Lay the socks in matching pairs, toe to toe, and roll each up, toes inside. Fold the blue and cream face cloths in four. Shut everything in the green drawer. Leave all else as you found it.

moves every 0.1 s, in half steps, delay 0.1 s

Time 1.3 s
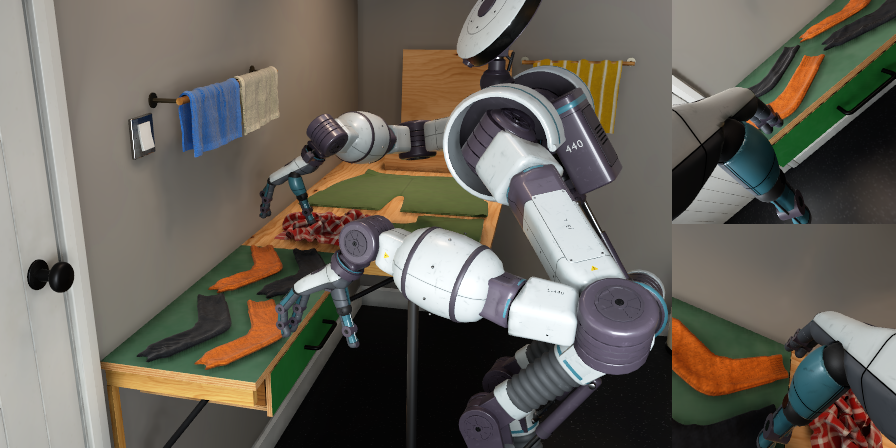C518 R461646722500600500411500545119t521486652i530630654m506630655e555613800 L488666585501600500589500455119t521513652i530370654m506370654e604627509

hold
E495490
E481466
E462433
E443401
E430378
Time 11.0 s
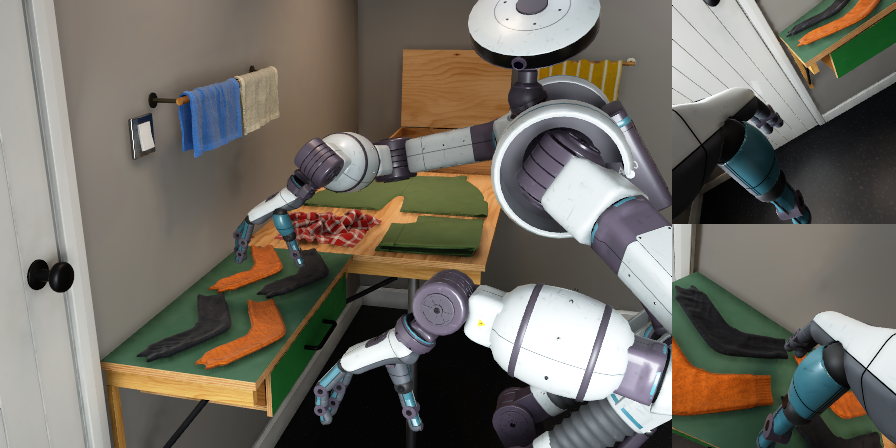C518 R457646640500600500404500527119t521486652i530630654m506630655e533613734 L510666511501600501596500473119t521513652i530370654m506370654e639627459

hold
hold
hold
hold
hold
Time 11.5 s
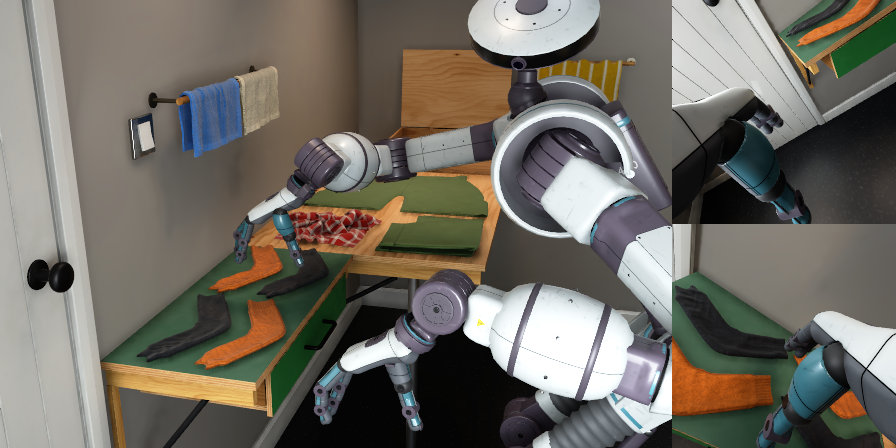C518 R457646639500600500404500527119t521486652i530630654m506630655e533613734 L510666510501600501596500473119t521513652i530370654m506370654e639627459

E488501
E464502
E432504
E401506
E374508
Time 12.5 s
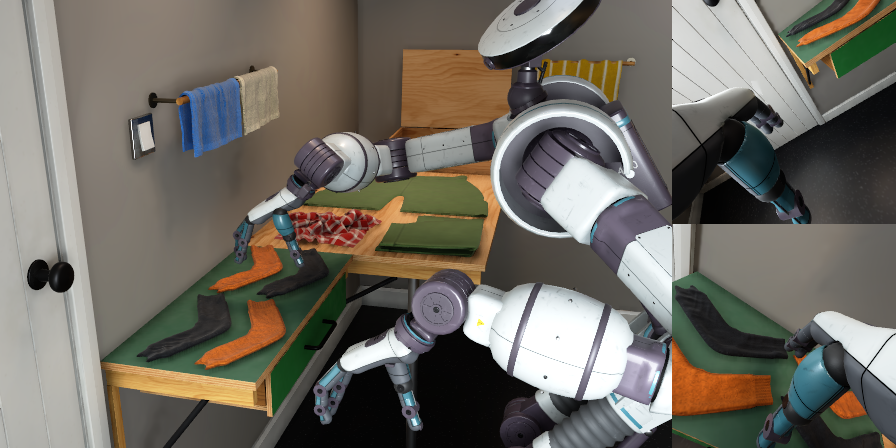C518 R457646639500600500404500527119t521486652i530630654m506630655e533613734 L510666510501600501596500473119t521513652i530370654m506370654e639627459

E404506
E437504
hold
hold
hold
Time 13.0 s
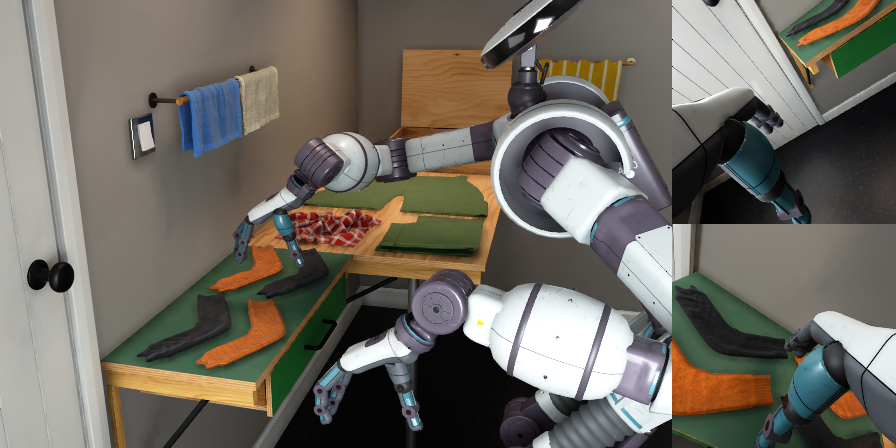C518 R457646639500600500404500527119t521486652i530630654m506630655e533613734 L510666510501600501596500473119t521513652i530370654m506370654e639627459

hold
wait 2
R498500501 L497498503
R490504503500496500500t500503501i500497501m500496500 L475484523500504500500t500497501i500503501m500504500
R482508503500492500500t500507501i500493501m500493500 L454468544500506500500t500493501i500507501m500507500
R478510504500492500500t500510501i500490501m500490500 L444464553500508500500t500490501i500510501m500510500
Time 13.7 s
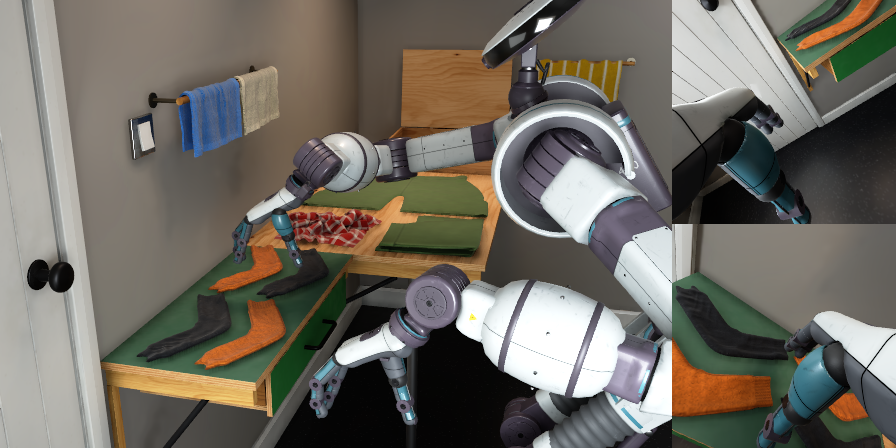C518 R456646640500600500403500525119t521488652i530628654m506628654e533613734 L507664514500600501596500471119t521512652i530372654m506372654e635627457

R479510506500492500500t500511500i500490500m500489500 L445464555500508500500t500489500i500510500m500511500
R479508506500492500500t500510500i500490500m500489500 L445464555500508500500t500490500i500510500m500511500
R481508505500492500500t500510500i500490500m500489500 L445466555501508502500t500490500i500510500m500511500
R478508504498492501500t500510500i500489500m500489500 L442470553501508502500t500489500i500511500m500511500
R479508506498492501500t500511500i500490500m500489500 L442474551501508502500t500488500i500510500m500511500
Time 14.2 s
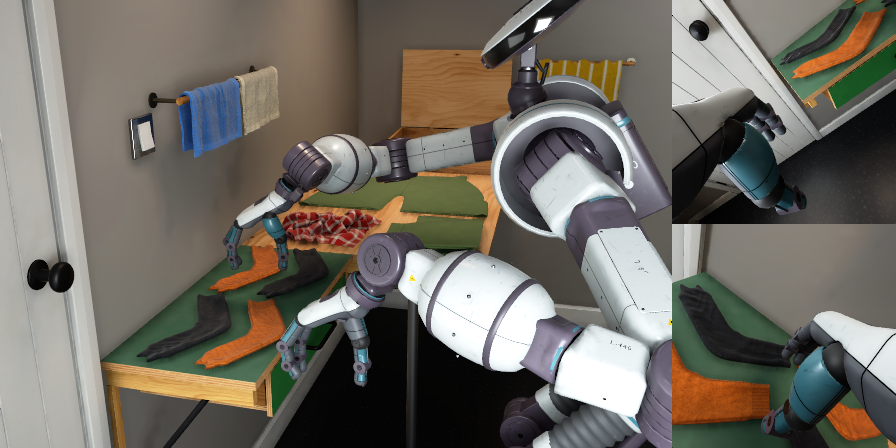C518 R449649641500600500401500516083t522506653i530609655m506610654e534613735 L490654530501600500593499464083t522494653i530391655m506391654e599619445

R479508506500492500500t500512500i500490500m500489500 L442478551501508502500t500488500i500510500m500511500
R479510506500492500500t500511500i500489500m500489500 L442484551500508500500t500489500i500511500m500511500e396430483
R480508503499490502500t500510500i500489500m500489500 L441488550500508500500t500490500i500511500m500511500e395418490
R479508506499490502500t500509500i500495500m500495500e501494504 L439492548502508501500t500492500i500505500m500505500e402410498
R479508506500492500500t500502500i500495500m500495500 L437496549502508501500t500498500i500505500m500505500
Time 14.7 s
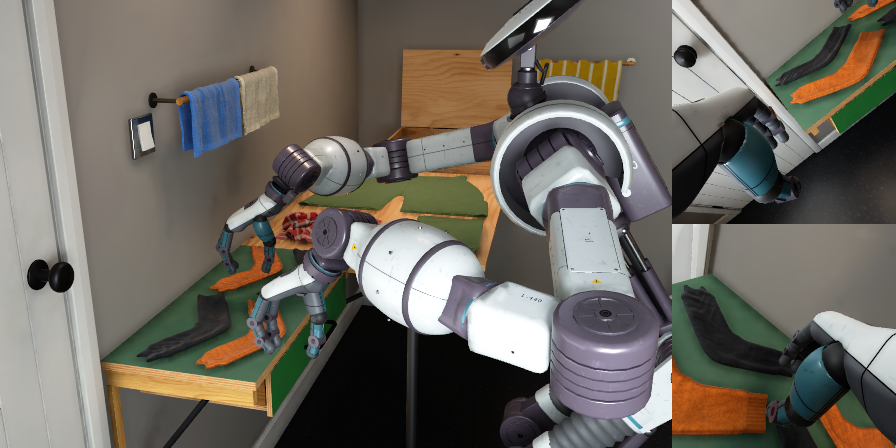C518 R444651642500600500400500509053t521520653i530594655m506594655e534614735 L476650542501600499591499458052t522479653i530406655m506406654e575603442

R478508504500492500500t500502500 L437498549501508502500t500498500
R480510503500492500500m500499500 L437500549501510502500i500504500m500501500
R481508505500492500500t501511498i500492498m500496499 L437500551502510501500t500489498i500509498m500504499
R479508506498492501500t500502500i500500499m500499500 L437502551502508501500t500498500i500500499m500501500
R479508506498492501500i500501500 L437502549501508502500i500498500
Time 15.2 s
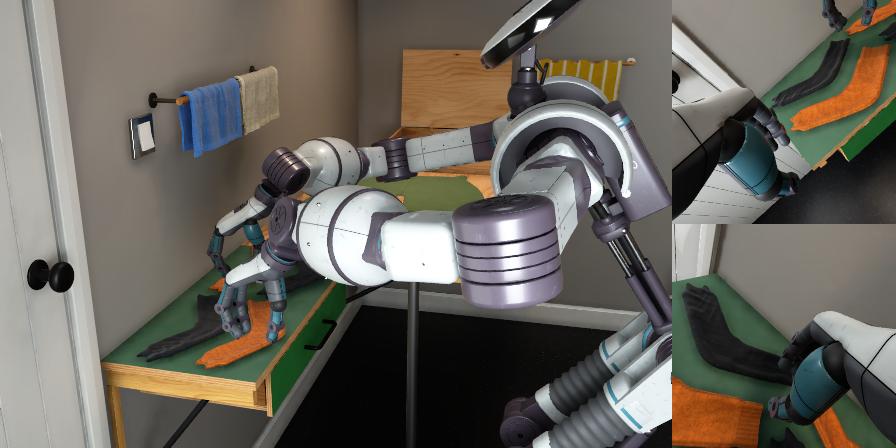C518 R438653644500600500400500501041t522528652i530587654m506590654e534613735 L458650555501600500587499450039t522472653i530414654m506410654e547573448

R479508506500492500500i500504501 L436504547501510502500m500498501
R478508504501492502500m500501500 L436504547502510501500m500499500
R480510503501492502500 L434506547502508499500t500501500e429456557
R480508503498492501500 L434508547502508501500
R479508506498492501500 L434510547501508502500
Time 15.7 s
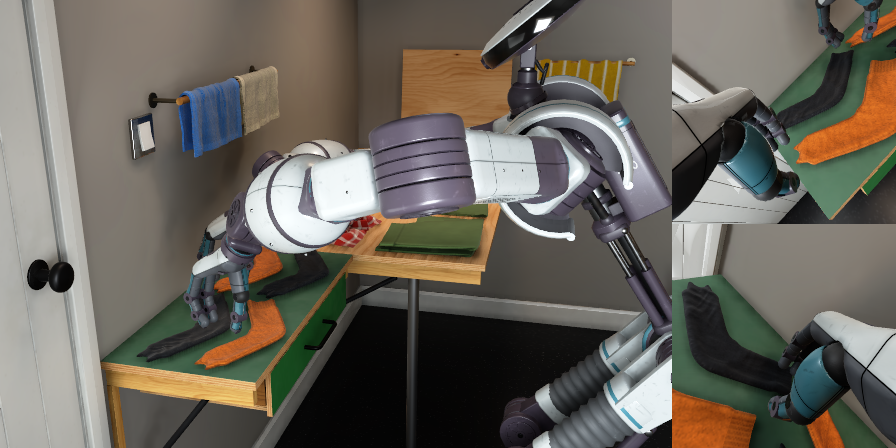C518 R433656645500600500400500493045t522525653i530591655m506591654e533614734 L441651568501600500582499443044t521474653i530410655m506409654e523553464

R479508506500490500500e498494499 L434510547501510502500
R481510505500492500500e495492497 L434512547501510502500
R478508504500492500500 L431516544501508502500
R478510504500492500500 L431518544502508499500
R478508504500492500500 L431520542502508499500
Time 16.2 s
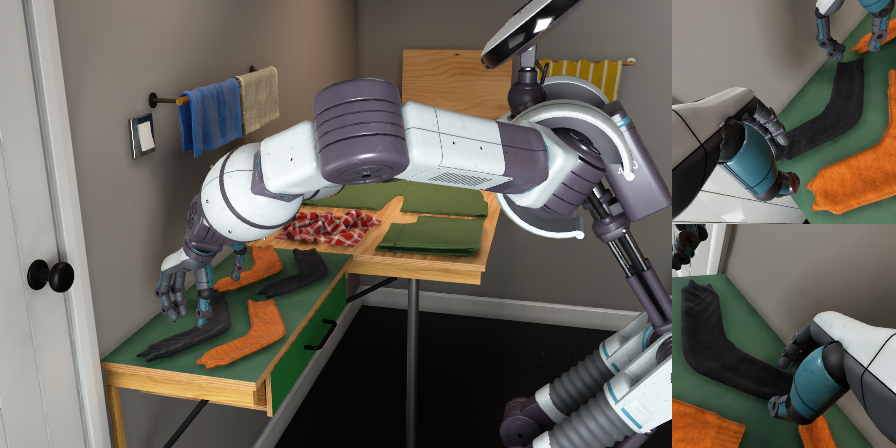C518 R426658647501600500401501485045t522525653i530591655m506591654e532613733 L420655582501600500577499436044t521474653i530410655m506409654e502546487

R481508505500492500500 L429524543501508502500
R482508503499492502500 L434524539501508502500
R488506503 L459516524
R496502501500498500500
hold
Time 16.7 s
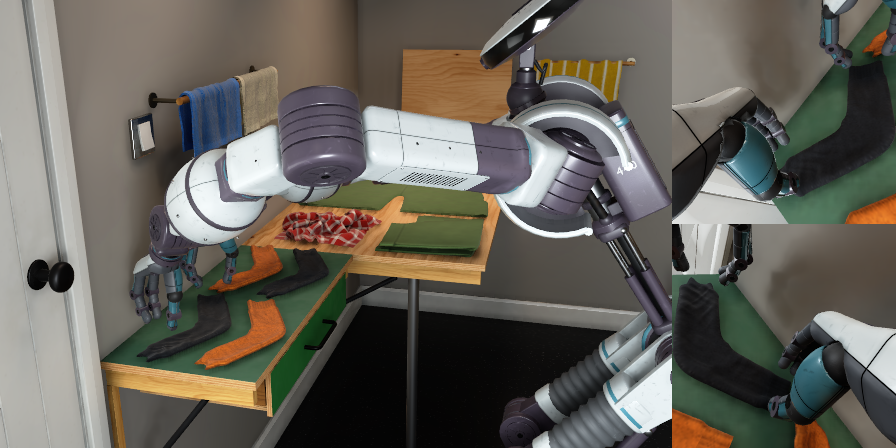C518 R422660648500600500402500479045t522525653i530591655m506591654e531613732 L407660590501600500573499432044t521474653i530410655m506409654e493550498

hold
hold
hold
L498502501
R501502502
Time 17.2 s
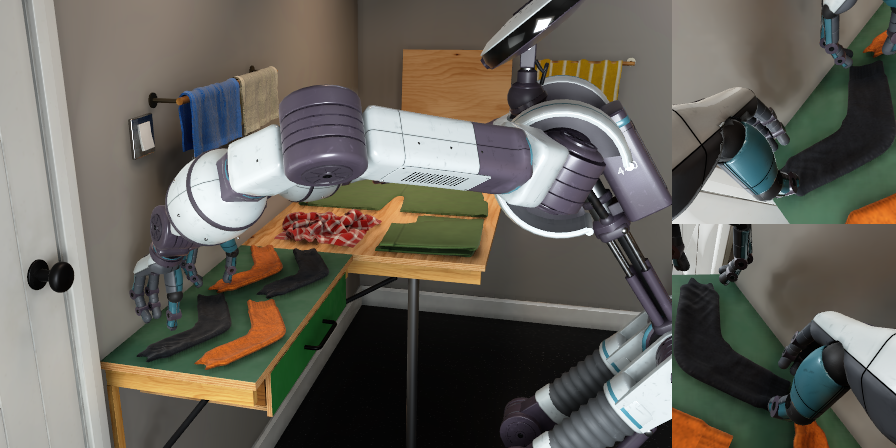C518 R422660647500600500402500479045t522525653i530591655m506591654e531613732 L407660590500600500573500432044t521474653i530410655m506409654e493550498

L500500500
R500500500
hold
hold
L522488475
L545476452
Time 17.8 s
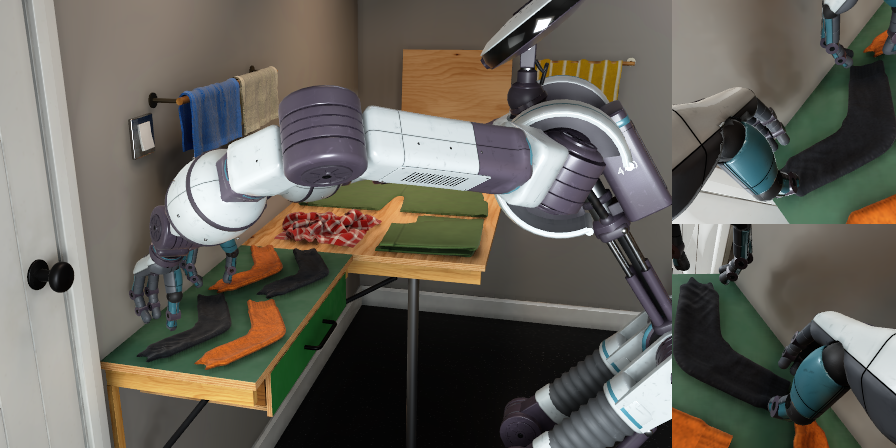C518 R422660648500600500402500479045t522525653i530591655m506591654e531613732 L409659588500600500574500432045t521474653i530410655m506409654e495549496

L554468441e554490427
L556468441e558496426
L552470442e561502427
L551472444
L553472444
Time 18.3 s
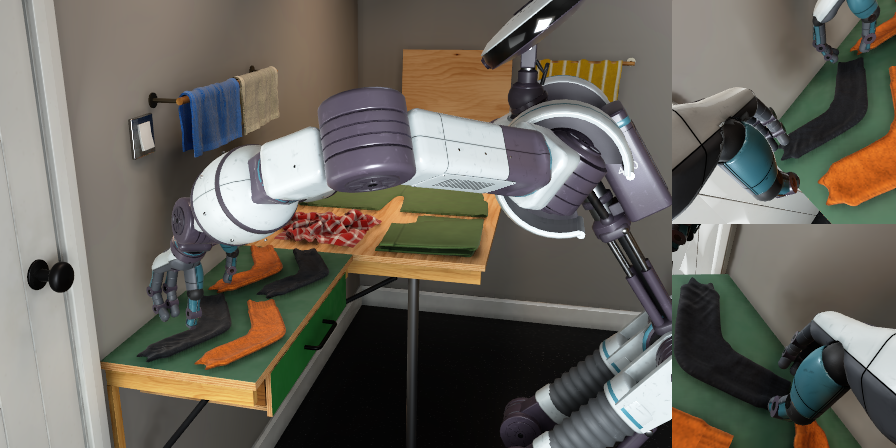C518 R422660647500600500402500479045t522525653i530591655m506591654e531613732 L422651574500600501574501432045t521475653i530410655m506409654e507548480

L552470442
L554472439
L554472439
L552470442
L552470442498500499500
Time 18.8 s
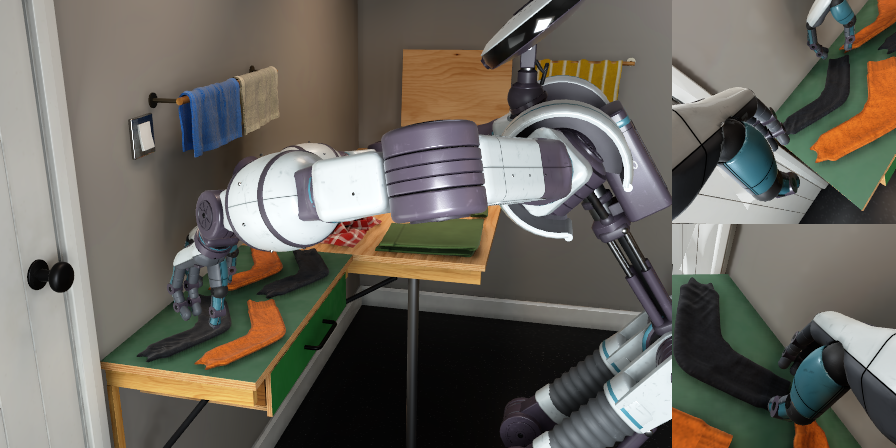C518 R422660647500600500402500479045t522525653i530591655m506591654e531613732 L436643558500600501573501432045t521475653i530410655m506409654e527554461

L552470442
L550474447
L530486467
L509496487
hold
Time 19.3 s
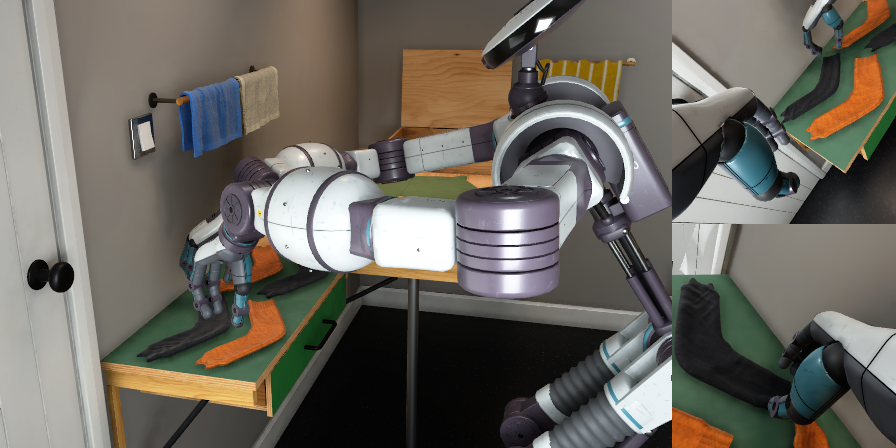C518 R422660647500600500402500479045t522525653i530591655m506591654e531613732 L448637546499600500573501432045t521475653i530410655m506409654e546570448

hold
L500500500
hold
L501498498
L501498498
